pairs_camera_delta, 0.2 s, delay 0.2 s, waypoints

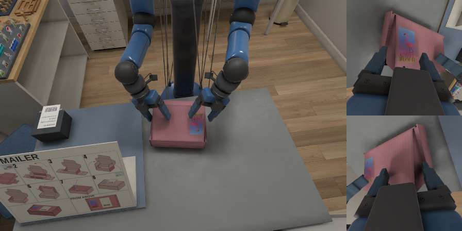R -59 6 739, 42 66 62, -86 7 51, 80. L 110 1 718, -38 64 67, -91 -14 -39, 80. Base. Camera 761, -2 -50 -86

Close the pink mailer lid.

R: position x=+0 y=+0 z=+0 rotation rx=+0.1 ry=-0.2 rz=+0.0 grip=-1 | L: position x=-13 y=-32 z=-28 rotation rx=-9.2 ry=+29.2 rz=+19.8 grip=+14 | base forward=+0 left=+0 turn_left=+0.0
